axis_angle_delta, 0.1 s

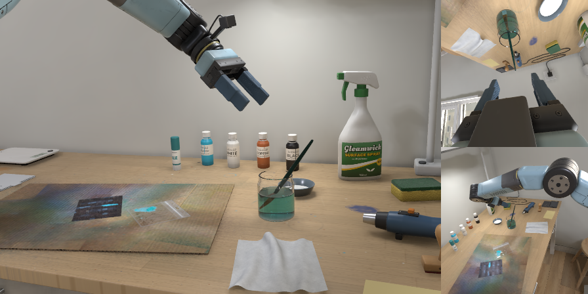R 992 -136 239, -18 -71 -68, 97 -24 0, 70. Camera 124 -386 357, 91 34 -23, 34 -94 -5

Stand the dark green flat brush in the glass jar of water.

done
